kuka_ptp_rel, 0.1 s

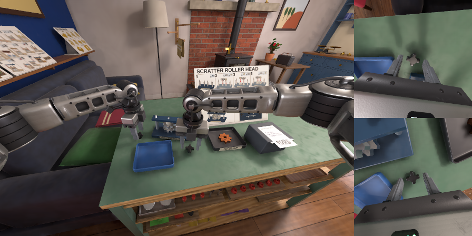R joints 94 23 -103 93 -87 79 79, 449 -61 36, 0 0 -100, -16 -99 0, 52. L joints 84 31 -86 76 -95 89 127, 532 170 37, 0 0 -100, 99 -13 0, 52. Torso joints 347. Base. Head -1 36. Camera 128 -1 415, 80 -1 -59, -2 -100 0

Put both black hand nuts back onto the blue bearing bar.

R: PTP_REL {A1 -0.43, A2 -0.10, A3 -0.21, A4 -0.19, A5 -0.36, A6 -0.35, A7 -0.03}
L: PTP_REL {A1 -0.37, A2 -0.10, A3 -0.13, A4 -0.25, A5 -0.21, A6 -0.39, A7 -0.13}
